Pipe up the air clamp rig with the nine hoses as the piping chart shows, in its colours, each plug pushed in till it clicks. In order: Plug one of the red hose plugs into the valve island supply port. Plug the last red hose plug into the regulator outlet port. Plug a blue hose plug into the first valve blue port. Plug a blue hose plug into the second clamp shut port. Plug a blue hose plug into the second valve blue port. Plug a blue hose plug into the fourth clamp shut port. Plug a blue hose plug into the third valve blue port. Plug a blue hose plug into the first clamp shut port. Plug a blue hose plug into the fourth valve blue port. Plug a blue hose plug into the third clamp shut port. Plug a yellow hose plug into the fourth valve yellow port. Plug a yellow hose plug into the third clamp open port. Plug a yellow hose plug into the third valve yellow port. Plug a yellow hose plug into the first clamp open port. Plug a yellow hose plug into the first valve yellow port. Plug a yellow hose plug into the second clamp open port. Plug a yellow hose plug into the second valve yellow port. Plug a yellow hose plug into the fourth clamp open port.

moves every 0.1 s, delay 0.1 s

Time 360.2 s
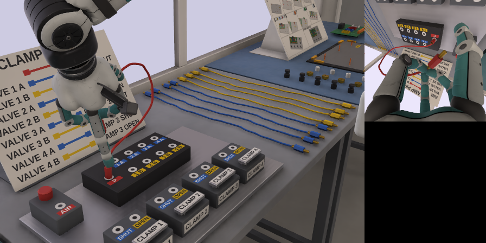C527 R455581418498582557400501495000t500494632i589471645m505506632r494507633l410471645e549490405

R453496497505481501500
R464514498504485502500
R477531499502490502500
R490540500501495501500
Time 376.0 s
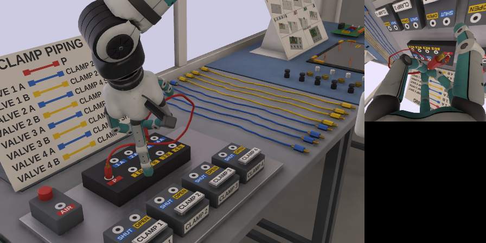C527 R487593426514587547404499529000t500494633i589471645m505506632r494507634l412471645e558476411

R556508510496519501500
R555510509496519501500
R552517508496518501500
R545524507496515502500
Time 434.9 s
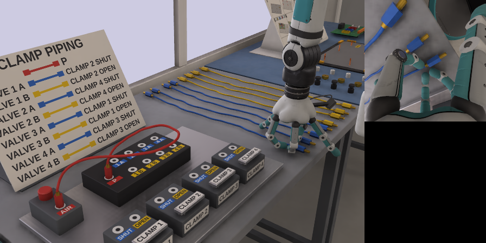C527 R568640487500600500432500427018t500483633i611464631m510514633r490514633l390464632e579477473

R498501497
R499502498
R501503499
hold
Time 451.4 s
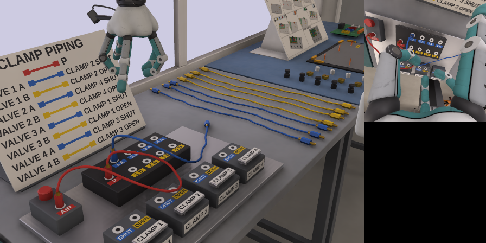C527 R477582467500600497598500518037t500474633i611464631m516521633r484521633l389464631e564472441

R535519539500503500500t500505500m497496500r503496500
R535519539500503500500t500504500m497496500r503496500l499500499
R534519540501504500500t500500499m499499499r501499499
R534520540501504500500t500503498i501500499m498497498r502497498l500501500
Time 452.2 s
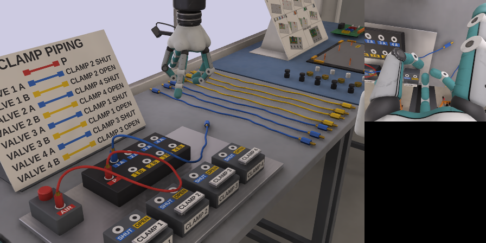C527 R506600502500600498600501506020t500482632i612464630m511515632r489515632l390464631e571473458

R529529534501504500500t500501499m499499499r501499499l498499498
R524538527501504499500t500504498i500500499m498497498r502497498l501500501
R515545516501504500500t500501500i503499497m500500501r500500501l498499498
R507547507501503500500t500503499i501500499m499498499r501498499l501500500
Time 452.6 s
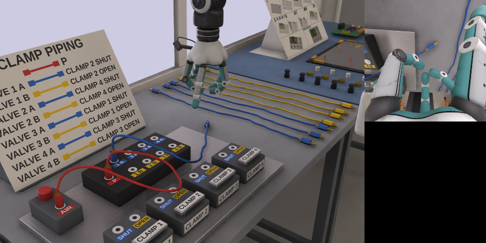C527 R515617514500600499600500500014t500485630i608465633m509512631r491512631l389464631e570481468

R503538501501502500500t500497503i504499496m501502502r499502502l498499498
R502525500501502500500t500498502
R501514500l496499496
R501508499i506498494l498500498
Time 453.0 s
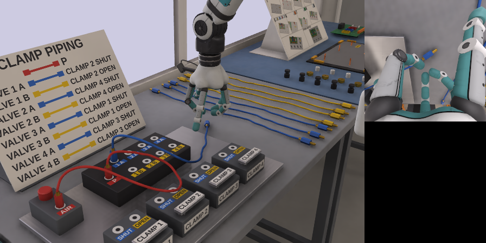C527 R516630515500600500600500497017t500483632i608465633m510514632r490514632l388463630e566489472

R501504499
Rl497499497
Ri504499496
Ri504499496
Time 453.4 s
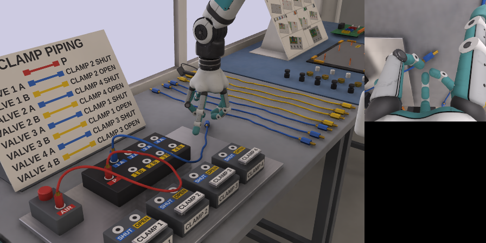C527 R516631515500600500600500497018t500483633i610464631m510514632r490514632l389464631e565490472

R501500499l498499498
R501505497
R501510495500501500500i504498496l499500499
R501513494
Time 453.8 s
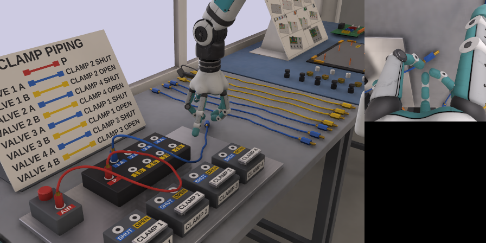C527 R516634514500600500600500497018t500483633i611464631m510514632r490514632l387463629e564491472

R501513495i503499497
R501512497i500500499
R501510499500500501500i499500501
R502507499
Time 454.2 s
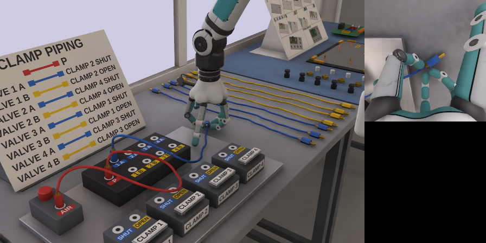C527 R516639512500600500600500497018t500483633i613463629m510514632r490514632l388464630e562494473

R503505500
R503505499l501500501
R502505499l501501501
Rl501501501
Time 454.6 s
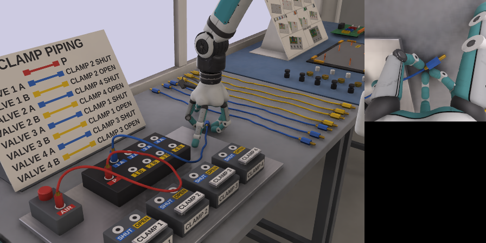C527 R516640512499600498600501496018t500483633i613463629m510514632r490514632l386463628e563495474

Rt500503500m498497500r502497500
Rt500505500m497496500r502496500
Rt500505500r503496500
Rt500505500m497496500r503496500
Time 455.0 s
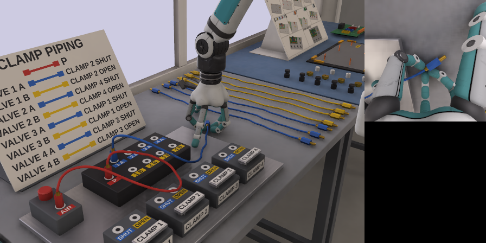C527 R516641513498600497600502496010t500487633i613463629m508511633r492511633l386463628e563495475

Rt500505500m497496500r503496500
Rt500505500m497496500r503496500
Rt500500499m496495500r504495500
Rt500499499m499499499r505494501
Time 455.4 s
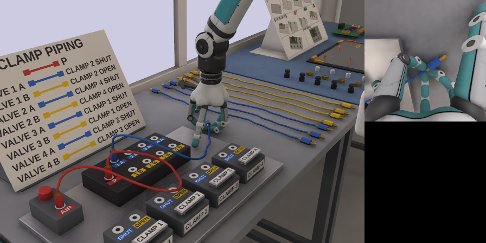C527 R516640513498600497600501496005t500490634i613463629m506509634r493508634l386463628e563495475

Rr505494500
Rr506494499
Rm498499498r503499498
Rt500506495i499501501m495495496r504497495l502501502
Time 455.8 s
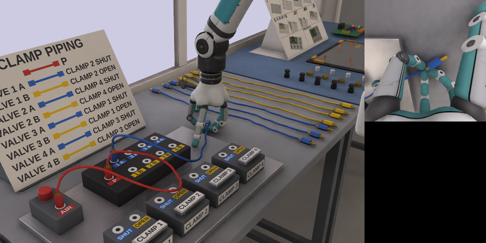C527 R516640512499600498600501496004t500487634i613463629m507508634r495504635l386463628e563495474

Rt500510492i496502504m493492493r507494492l505502505
Rt500513490i493502506m492490491r509491490l508503507
R502501498t500512491i494502505l509503508
R502498498i494502505r508491491l508503507
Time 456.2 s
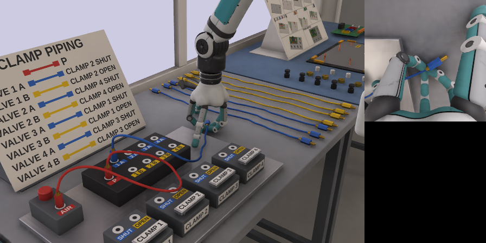C527 R516640512498600497600502496002t500489633i608465633m506506633r495504634l387463629e563495474

R502494499i494502505l506502505
R502492500i494502505l506502505
R501490500i494502505l506502505
R501488500t500508494i496501503m494494494r507494494l506502505
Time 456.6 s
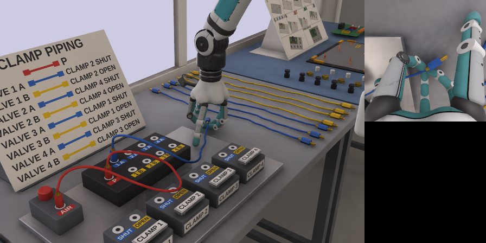C527 R516637512499600499600501496002t500489633i602467639m506506633r495504634l393465634e563493473

R501489500t500506496m496497496r505496496l506502505
R501491500l506502504
R501495500m496496496l506503504
Rl506503504
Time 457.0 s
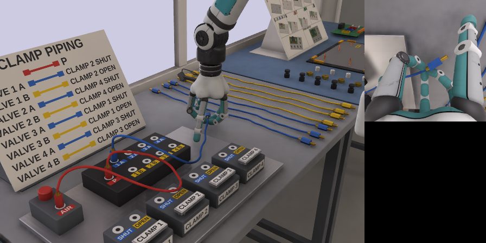C527 R516634512500600500600500497003t500489633i600467640m506507633r495504634l400467639e564490472

Rl506502504
Rl507502504
hold
hold
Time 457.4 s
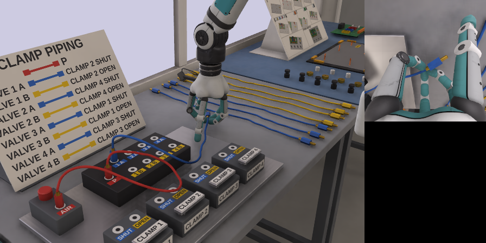C527 R516634512500600500600500497003t500489633i600467640m506507633r495504634l407470644e564490472

R498488496l503501501
R493475492499499500500l503501501
R489462487498499500500
R486455483498499500500
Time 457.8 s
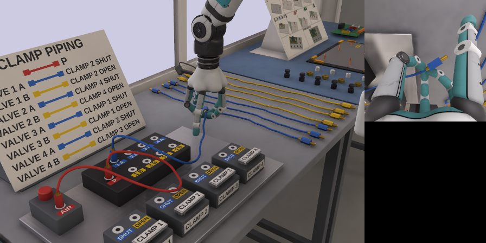C527 R513624509500600498600500497003t500489633i600467640m506507633r495504634l411471645e566484468

R485451481497499500500r505495496
R487451479496498499500t500508495m495495495r506494495
R491453474495498500500t500509494m494494494r507493494
R496456467493499500500t500510493m494493494r507492493
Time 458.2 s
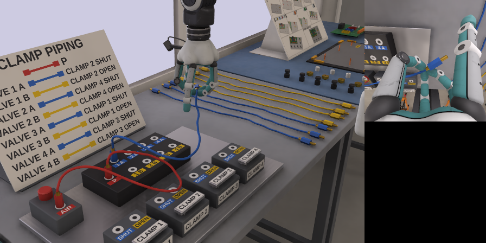C527 R507603499500600494600500500002t500489633i600467640m506507633r495505634l411471645e571473459

R503461461491499500500t500510492m493492493r508492492
R507465458489498500500t500511491m492491492r508491491
R509468456488498500500
R511469456488499500500
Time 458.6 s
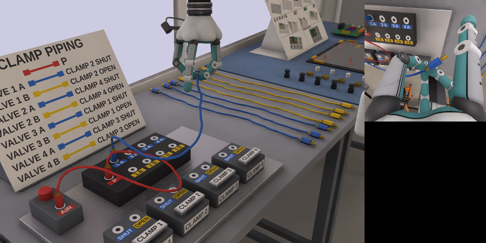C527 R509587480500598479600500502002t500489633i600467640m506506633r495505634l411471645e578464450

R512469455488499499500
R511469454488498499500r509491491
R510471454488498500500
R509473454487499500500
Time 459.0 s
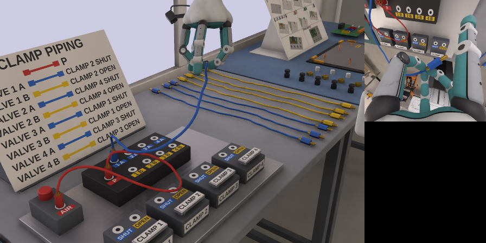C527 R514574459502593463600500505001t500489633i600467640m506506633r495505634l411471645e587457442

R505478451487499499500
R500485448487498499500
R494495447487498499500
R490503448487500500500
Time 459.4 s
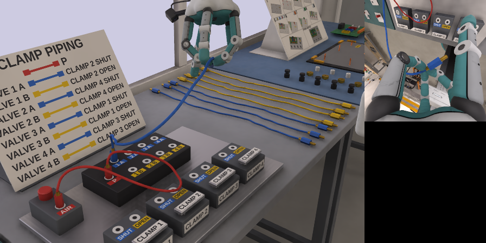C527 R514567436504585447600500507001t500489633i600467640m506506633r495505634l411471645e588455437

R490507455489504506500
R491508463490509513500
R493507467491513518500
R492507468491516520500
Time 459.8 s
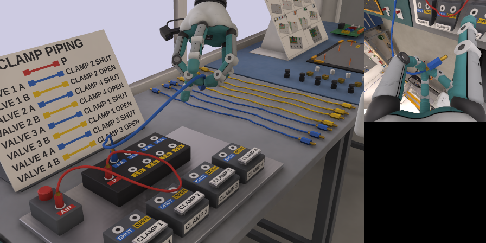C527 R508570417484575435599516495001t500489633i600467640m506506633r495505634l411471645e590454434

R490511464490515516500
R488516457489512511500
R489527460491507507500
R493538469493504504500
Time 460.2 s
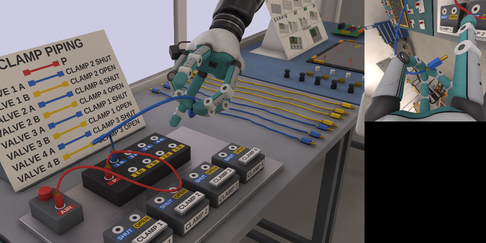C527 R503577399461560430592531476001t500489633i600467640m506506633r495505634l411471645e585456431

R497546481
R501550492498501501500
R501550499
R500549502
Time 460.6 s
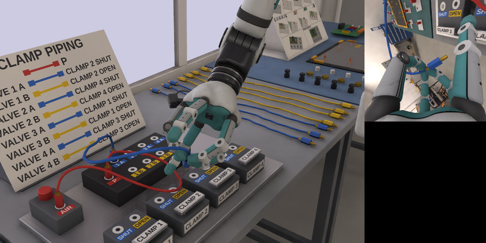C527 R501598394459556428591531473001t500489633i600467640m506506633r495505634l411471645e566468433

R492535509
R482517517
R477506521m493493492
R476503522t500508494m495495494r507493494l501500500
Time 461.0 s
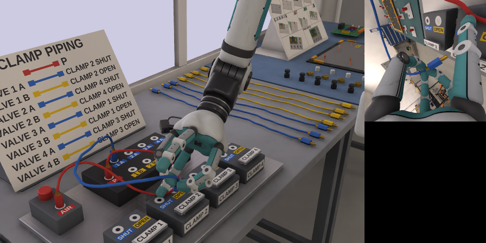C527 R494608400459556428591531473001t500489633i599468640m506506633r495505634l411471645e556478437

R482507516t500506496m496497496r505495496
R490514509
R496514504
R499509502l499500500
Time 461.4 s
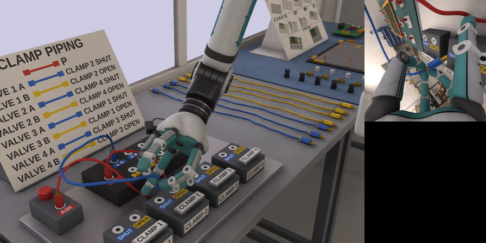C527 R488614405459556428591531473002t500489633i599468640m506506633r495505634l412471645e552484440

R501504501
hold
hold
hold
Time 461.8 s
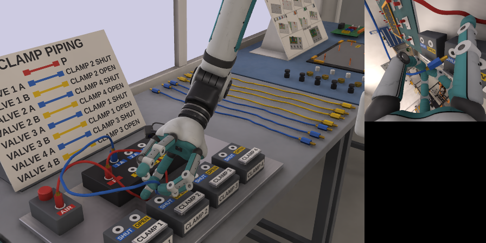C527 R488615405459556428591531472002t500489633i599468640m506506633r495505634l411471645e552485441

hold
hold
hold
R501503503
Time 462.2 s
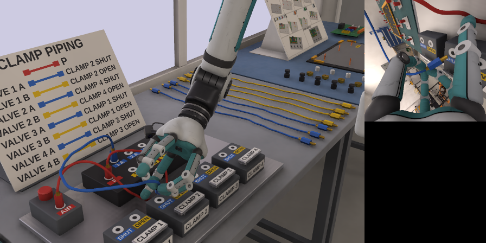C527 R488615405459556428591531472002t500489633i599468640m506506633r495505634l411471645e552485441

R501507504
R502507501
R502505497
R502504495
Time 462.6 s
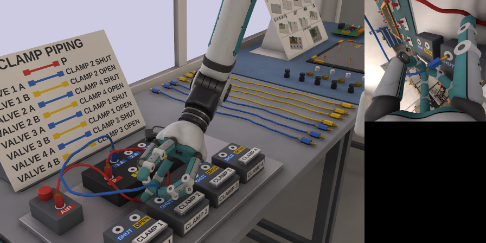C527 R488618405459556428591531472002t500489633i599467640m506506633r495505634l411471645e550488441

R503504495
R503504497t500507495r506494495
R502504498t500508494m495495495
R502505500t500509493m494494494r507493494
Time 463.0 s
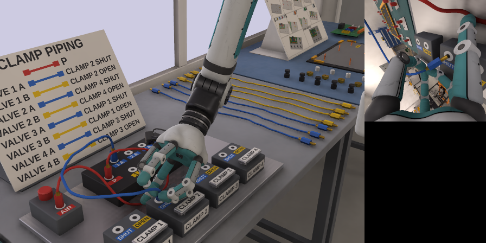C527 R488619405459557429591532473002t500489633i599466640m506506633r495505634l411471645e550488440

R502505502t500510492m494494493r508492493
R501503503t500511491m493493492r508491492
R501500504t500512490m493492491r509490491
R500499505
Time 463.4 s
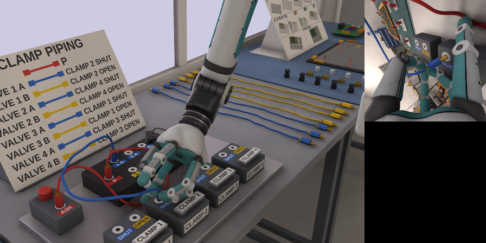C527 R488619406459558430591532473001t500489633i595467643m506506633r495505634l411471645e550488441

R500498506
R501498507
R501498508
R500498508501500500500
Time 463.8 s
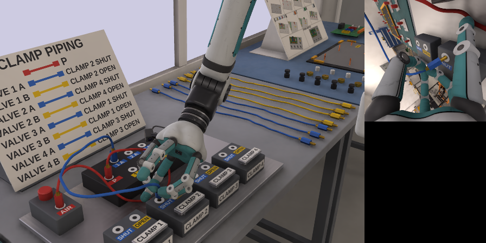C527 R488618408459556428591531473001t500489633i598468641m505506633r495504634l411471645e550488443

R500499508502500500500
R500500508503499499500
R500500508503499499500
R500501508503499499500
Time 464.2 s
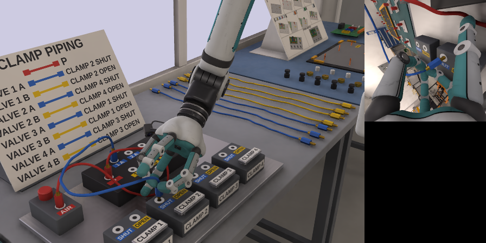C527 R487618411460560430591532475001t500489633i599468641m506505633r495504634l411471645e551487443

R500500507503498499500t500510492m494494493r508492493
Rt500507495m495496495r506494495l501500501
R502499500t500506496m496497496r506495496
R502500499
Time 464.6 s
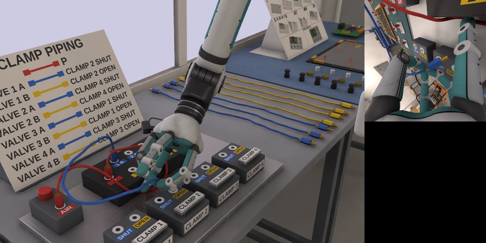C527 R487618413462562431592531477002t500489633i599468641m506506633r495505634l411471645e552486444

hold
Rl500500499
R501499500
R501498500
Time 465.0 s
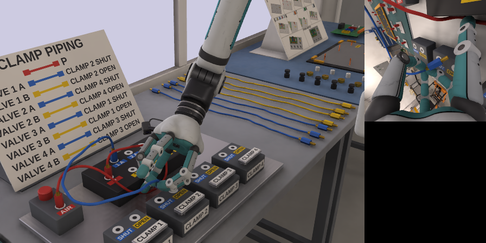C527 R487618412462562431592531477002t500489634i599468641m506506633r495505635l412471645e552487444

R501494498
R502490495499501501500l499500500
R503492489497501501500
R503495484496501501500
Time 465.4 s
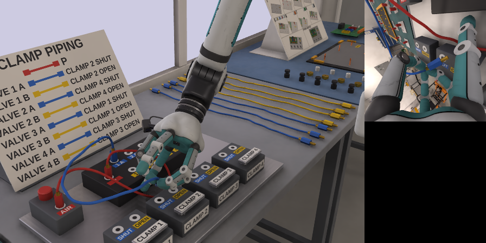C527 R487616410461560430592531475002t500489634i599468640m506506633r495505635l411471645e553485442

R502498484497501501500
R502498488497501501500
R503498492
R502499494498501501500
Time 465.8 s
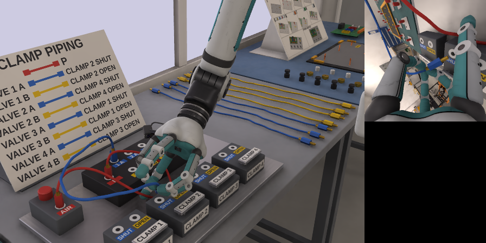C527 R488615404459557429591531473002t500489634i599468640m506506633r495505635l411471645e552485440

R501499497
R502499499500500500500
hold
hold
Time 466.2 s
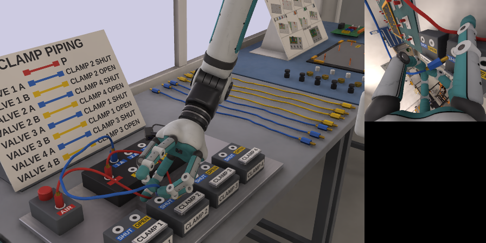C527 R488615403459556428591531472002t500489634i599468640m506506633r495505635l411471645e551485439

R501499501
hold
hold
R501499501
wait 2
